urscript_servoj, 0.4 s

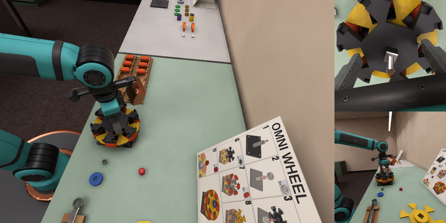R joints -11 -21 126 0 75 -15, 424 72 88, 0 0 -100, -44 90 0, 98. Camera 590 -260 581, 3 60 -80, 100 2 5
servoj([-0.1989, -0.3691, 2.2026, -0.0045, 1.3085, -0.2597])
rq_move(29)

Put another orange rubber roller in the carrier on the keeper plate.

servoj([-0.3276, -0.3404, 2.0823, 0.0006, 1.4001, -0.0503])
